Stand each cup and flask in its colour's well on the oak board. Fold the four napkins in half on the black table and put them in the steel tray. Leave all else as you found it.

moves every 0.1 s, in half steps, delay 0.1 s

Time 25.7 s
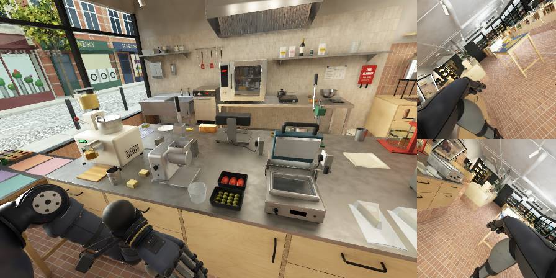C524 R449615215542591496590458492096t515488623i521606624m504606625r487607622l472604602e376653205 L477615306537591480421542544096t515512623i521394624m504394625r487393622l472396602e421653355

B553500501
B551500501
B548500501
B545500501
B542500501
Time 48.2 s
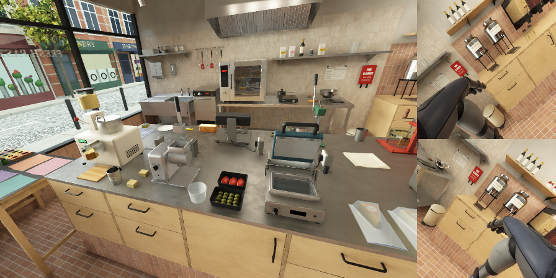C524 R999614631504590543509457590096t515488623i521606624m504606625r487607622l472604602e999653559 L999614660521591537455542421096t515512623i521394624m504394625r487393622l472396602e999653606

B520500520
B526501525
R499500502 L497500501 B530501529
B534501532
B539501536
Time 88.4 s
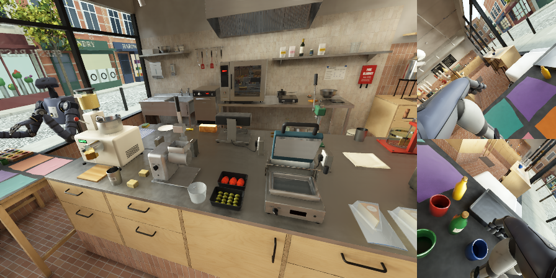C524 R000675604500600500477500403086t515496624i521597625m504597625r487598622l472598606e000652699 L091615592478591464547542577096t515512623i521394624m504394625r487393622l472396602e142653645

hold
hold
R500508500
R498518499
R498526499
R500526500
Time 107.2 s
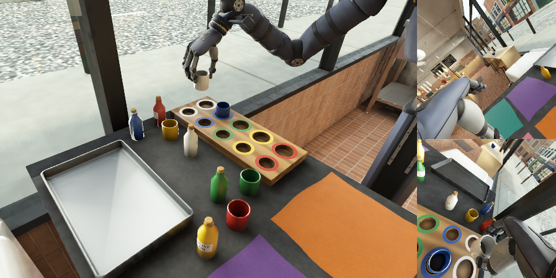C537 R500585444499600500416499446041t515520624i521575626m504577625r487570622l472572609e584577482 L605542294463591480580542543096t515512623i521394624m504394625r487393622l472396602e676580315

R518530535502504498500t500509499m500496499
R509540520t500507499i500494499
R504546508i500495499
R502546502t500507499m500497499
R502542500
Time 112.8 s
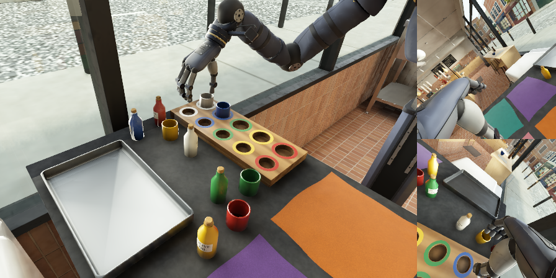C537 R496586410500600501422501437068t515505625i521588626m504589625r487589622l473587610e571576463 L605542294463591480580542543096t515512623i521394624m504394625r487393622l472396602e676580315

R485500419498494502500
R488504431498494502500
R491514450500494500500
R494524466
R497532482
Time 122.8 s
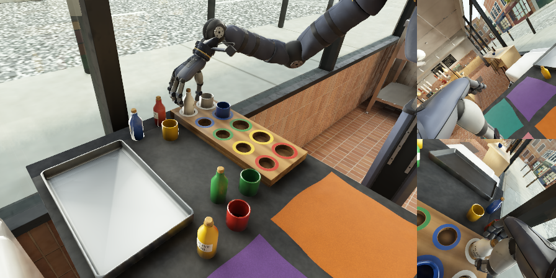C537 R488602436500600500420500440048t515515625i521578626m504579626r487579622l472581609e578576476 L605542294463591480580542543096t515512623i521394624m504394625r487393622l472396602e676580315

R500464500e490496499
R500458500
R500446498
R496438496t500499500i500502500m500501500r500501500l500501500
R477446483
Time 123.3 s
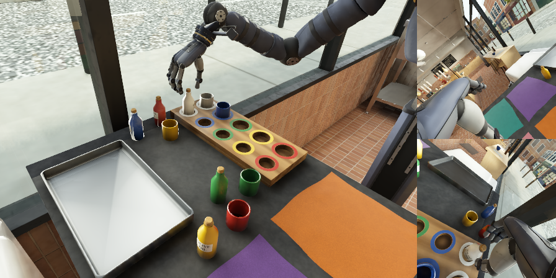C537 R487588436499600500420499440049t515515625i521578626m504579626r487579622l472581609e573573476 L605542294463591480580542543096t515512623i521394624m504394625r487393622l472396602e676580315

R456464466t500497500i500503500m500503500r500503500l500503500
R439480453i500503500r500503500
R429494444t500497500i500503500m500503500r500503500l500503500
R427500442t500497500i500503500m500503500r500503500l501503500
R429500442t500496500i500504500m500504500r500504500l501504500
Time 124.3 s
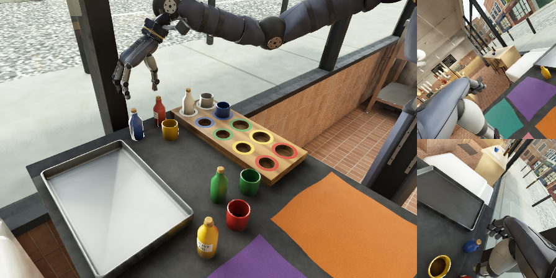C537 R454584410501600500420500440067t515506625i521588626m504588626r487588622l473590608e547551447 L605542294463591480580542543096t515512623i521394624m504394625r487393622l472396602e676580315

R483532485
R492538492
R498540496
R500532500
R500522500
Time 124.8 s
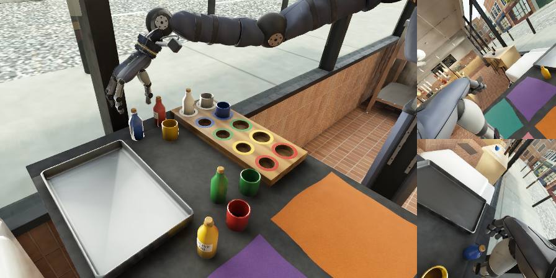C537 R452594408500600500420500440067t515506625i521588626m504588626r487589622l473591608e546550443 L605542294463591480580542543096t515512623i521394624m504394625r487393622l472396602e676580315

hold
R502504500
hold
hold
R500508500
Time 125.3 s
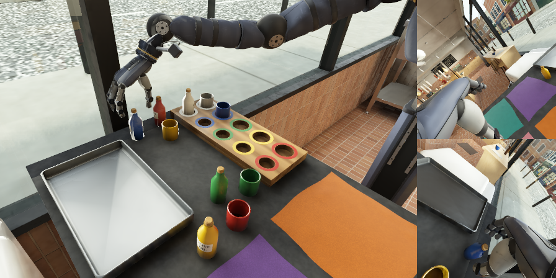C537 R452595408500600500420500440067t515506625i521588626m504588626r487589622l473591608e547550443 L605542294463591480580542543096t515512623i521394624m504394625r487393622l472396602e676580315

R500518500
R498522500
R498524500
R498524500
R500524500
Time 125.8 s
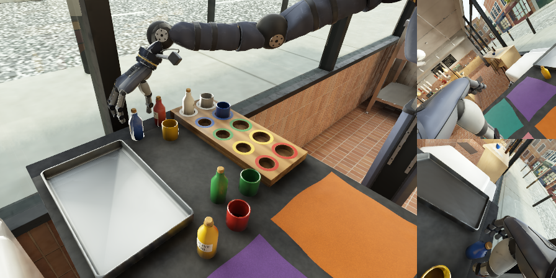C537 R451601408500600500420500440067t515506625i521588626m504588626r487589622l473591608e546550442 L605542294463591480580542543096t515512623i521394624m504394625r487393622l472396602e676580315

R498524500
R498526500500500498500
R498522500
R500518500
R500510500
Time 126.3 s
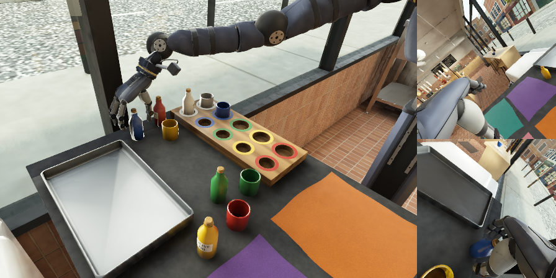C537 R451608408501600500420500440067t515506625i521588626m504588626r487589622l473591608e545547439 L605542294463591480580542543096t515512623i521394624m504394625r487393622l472396602e676580315

R500502500
hold
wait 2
Rt500507500i500495500m500492500r500492500l500489501
Rt500511500i500491500m500488500r500489500l500486501
Rt500511500i500491500m500488500r500488500
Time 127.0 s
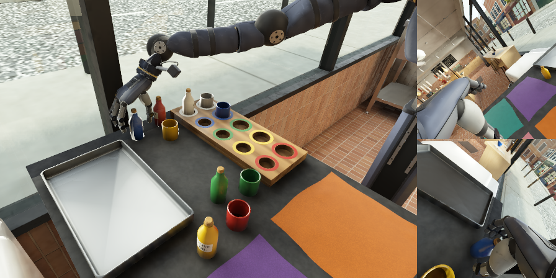C537 R451608408501600500420500440060t515510625i521585626m504583626r487584622l473584609e545547439 L605542294463591480580542543096t515512623i521394624m504394625r487393622l472396602e676580315

Rt500503500i500491500m500494500r500495500
Rt500502500r500497500
Rt500500499i500498499m500499499
Rt500506499i500497499m500498499
Rt500502500i500500499m500499500
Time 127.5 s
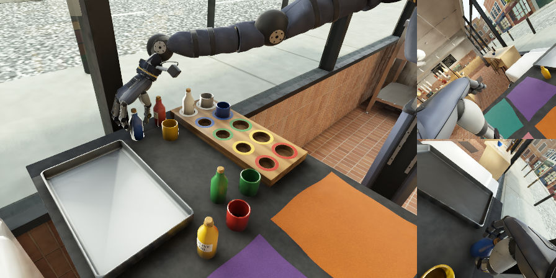C537 R451608408501600500420500440041t515518624i521574625m504574625r487575622l473577609e545547439 L605542294463591480580542543096t515512623i521394624m504394625r487393622l472396602e676580315

Ri500499500r500497500l500498500
Rt500504500i500497500m500499500
Rt500503500i500498500m500498500
Rt500504500
Rt500507499i500497500m500497500r500497500l500497500
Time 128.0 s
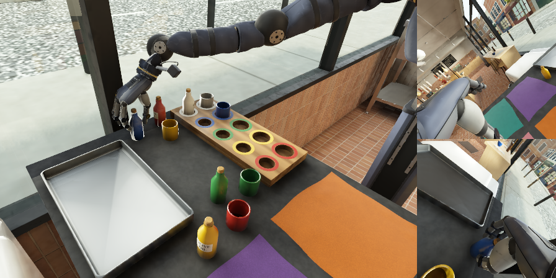C537 R451608408501600500420500440035t515522624i521572625m504572625r487572622l472575609e545547439 L605542294463591480580542543096t515512623i521394624m504394625r487393622l472396602e676580315

Rt501511498i500495499m500497499r500495500l500494500
Rm500497499
Rt500510498i500494499m500495499r500496500l500496500
Rt500506499i500496500m500496499
hold
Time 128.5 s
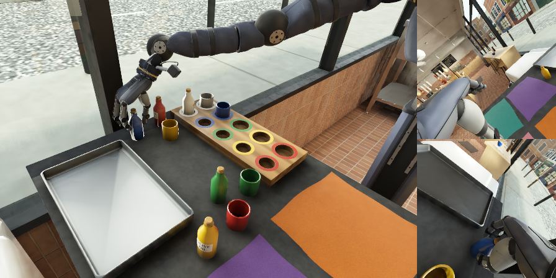C537 R451608408501600500420500440032t515524624i521571625m504572625r487566622l472568609e545547439 L605542294463591480580542543096t515512623i521394624m504394625r487393622l472396602e676580315

hold
R500490500
R500480500
R500470502
R502462502
R500446500t500508498i500496499
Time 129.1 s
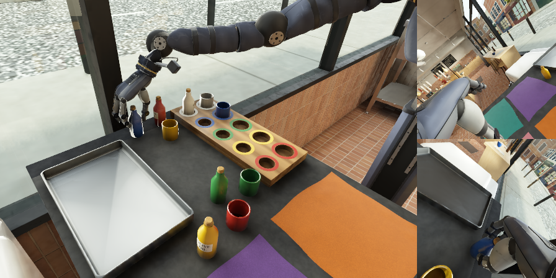C537 R451603408501600500420500440032t515524624i521571626m504571625r487566622l472568609e546548441 L605542294463591480580542543096t515512623i521394624m504394625r487393622l472396602e676580315

R500434500t500509498i500495499m500496499
R500426500t500510498m500495499
R504426502
R518432505500496500500t501511498i499494499m500494499r500499500l500499500
R541444510500490500500
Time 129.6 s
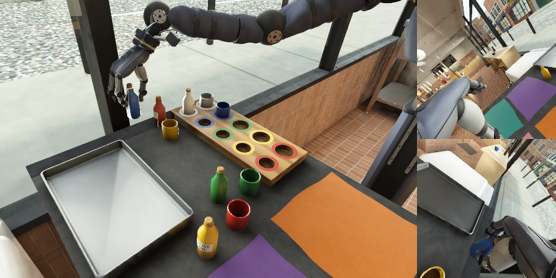C537 R452585408500600500420500440032t515524624i521571625m504571626r487566622l472568609e546548445 L605542294463591480580542543096t515512623i521394624m504394625r487393622l472396602e676580315

R567470516500484500500
R587492523500478500500t500508499i500495499m501496499
R596504527500476498500t500506499i500496499
R598506527500476498500t500505499i500497499m501497499
R598506525500476498500t500504499i500498499
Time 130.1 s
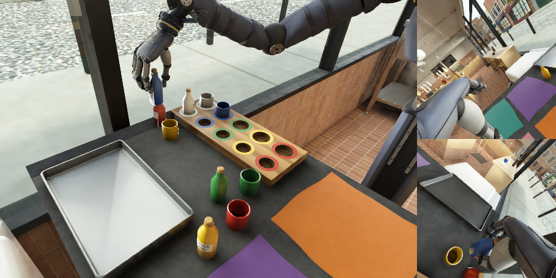C537 R473580414499600500432500427032t515523625i521570625m504571626r487565622l472567609e557563461 L605542294463591480580542543096t515512623i521394624m504394625r487393622l472396602e676580315

R598506525500476498500t499503499i500499500e553540549
R592506525500476498500t500505499i500498500
R583508521498478498500t500510498i500496499m500496499
R563518516500484498500t501512498i500494499
R545530511500488498500
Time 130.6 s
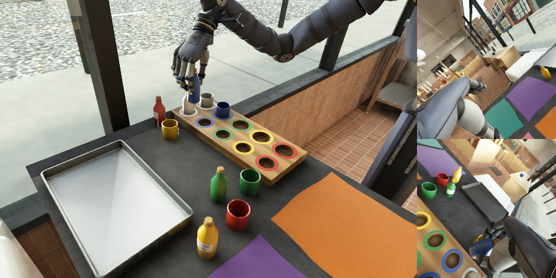C537 R497582420499600500449499414032t515523624i521570625m504571626r487565622l472567609e570572473 L605542294463591480580542543096t515512623i521394624m504394625r487393622l472396602e676580315

R526540507t500511498m500495498l500499500
R512546503t500509498i499495499
R502546502t500506499i499497499m500496499
R500544500t500505499
R500536500t500505499m500497499
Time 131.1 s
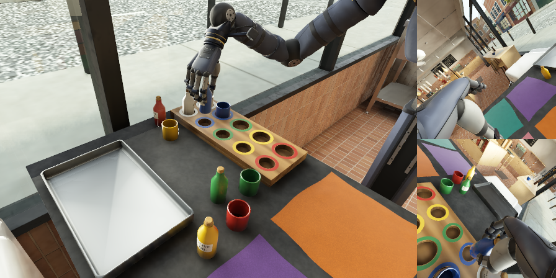C537 R502593421500600500452500412032t515524624i521570625m504571626r487565622l472566609e577576475 L605542294463591480580542543096t515512623i521394624m504394625r487393622l472396602e676580315

R500524500
R502510500t500508499m500496499
R502502500t500510498i500496499
hold
Rt500509498
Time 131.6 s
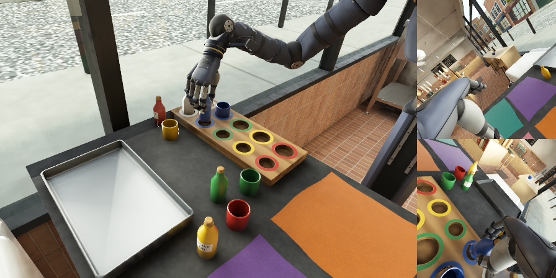C537 R502598421500600500452500412032t515524624i521570625m504571626r487565622l472566609e578577475 L605542294463591480580542543096t515512623i521394624m504394625r487393622l472396602e676580315

Rt500508499
R500502500t500507499
R498508500
R500512500t500507499i500497500m501496499
R500512500t500506499
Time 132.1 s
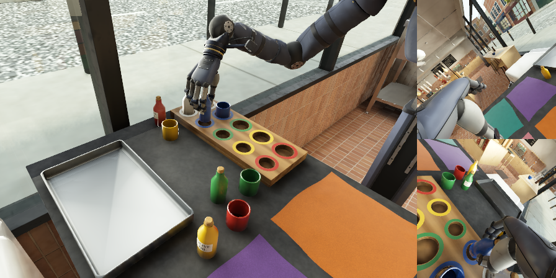C537 R502599421500600500452500412032t515523625i521570625m504571626r487565622l472566609e579577475 L605542294463591480580542543096t515512623i521394624m504394625r487393622l472396602e676580315

R500514502t500505499i500498500
R500514500t500504499m500497499
R502512500t500503499i500499500
R502512500
R500512500
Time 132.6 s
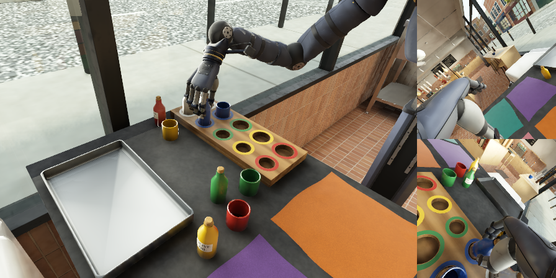C537 R502603421500600500452500412033t515523624i521570626m504571626r487565622l472566609e580578475 L605542294463591480580542543096t515512623i521394624m504394625r487393622l472396602e676580315

R500512500t500507499i500497499
Rt500509498i500496499m500496499
Rt500510498
Ri499496499
Rt501510498
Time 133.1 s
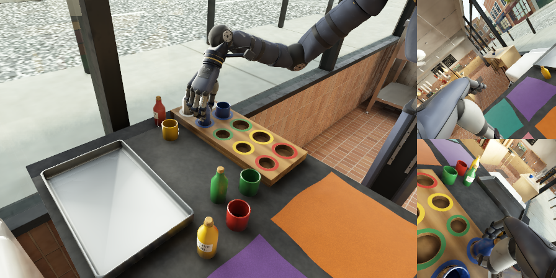C537 R502605421500600500452500412032t515524624i521570625m504571626r487565622l472566609e580578474 L605542294463591480580542543096t515512623i521394624m504394625r487393622l472396602e676580315

R500502500t500508499
Rt500502500i500499500m500499500
Rt500499500i501501500m500501500r500501500l500501500
Rt500498500i501502500m500502500r500503500l500503500
Rt500497500i500503500m500504500r500504500l500504500
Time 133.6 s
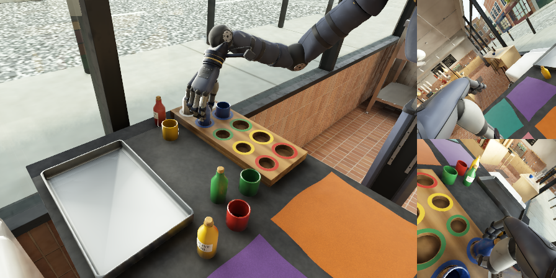C537 R502605421500600500452500412035t515522624i521571625m504572626r487566622l472567609e580578474 L605542294463591480580542543096t515512623i521394624m504394625r487393622l472396602e676580315

Rt500496500i500504500m500505500r500505500l500505500
Rt500494500i500506500m500506500r500512500l500512500
hold
Rm500501500
hold
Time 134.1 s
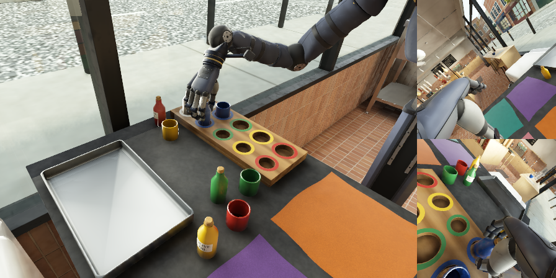C537 R502605421500600500452500412048t515515624i521578625m504579626r487579622l472581610e580579474 L605542294463591480580542543096t515512623i521394624m504394625r487393622l472396602e676580315

hold
hold
R500488500
R500478500
R500472500
R502468500e490496499
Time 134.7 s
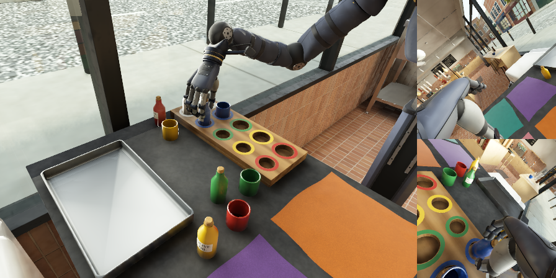C537 R502602421500600500452500412048t515515624i521578625m504578626r487579622l472581610e579578475 L605542294463591480580542543096t515512623i521394624m504394625r487393622l472396602e676580315

R500460500e488494497
R500452500
R496440498
R490436495t500497500i500503500m500503499r500503500l500503500
R465448484500504500500t500494500i500506500m500506499r500505500l500505500
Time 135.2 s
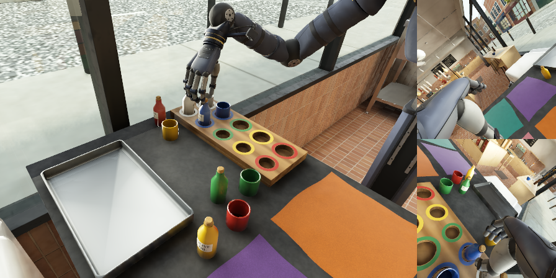C537 R501587421500600500452500412049t515515624i521579625m504579626r487580622l472582610e573574475 L605542294463591480580542543096t515512623i521394624m504394625r487393622l472396602e676580315

R438470473500510500500t500497500i500503500m500503500r500502500l500503500
R422488464500512500500t500491500i499509500m500509500r500508500l500508499
R420498462500512500500t500496500i499503500m500503500r500503500l500503500
R430504468500510500500t500490500i500510500m500510500r500510500l501506498
R444512475500510502500t500496500i500503500m501504500r500504500l501502499
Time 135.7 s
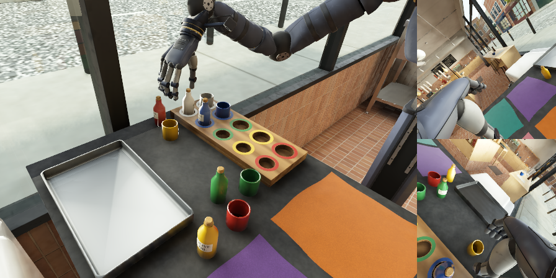C537 R482584412501600500444501417068t515505625i521588625m503588625r487589622l473589609e559565463 L605542294463591480580542543096t515512623i521394624m504394625r487393622l472396602e676580315

R463524484t500494500i500506500m501506500r500506499l500507497
R481536491m500503500
R492542496
R498544500r500501500
R500544500
